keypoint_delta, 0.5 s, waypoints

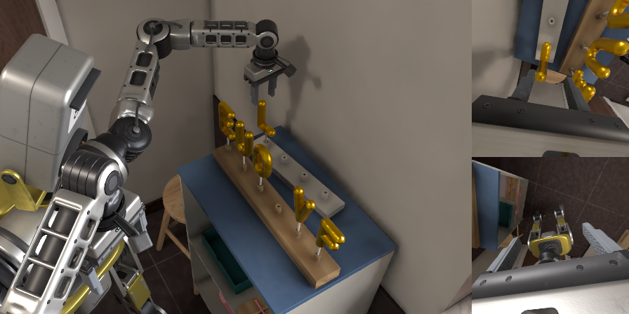R -195 693 421, 0 100 0, -47 0 -88, 110. L 78 894 1089, 0 100 1, -79 1 -61, 52. Base. Camera 1144, 0 73 69, 100 0 0

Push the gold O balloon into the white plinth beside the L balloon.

R500500500 L493514316496499504505500490 B500500500
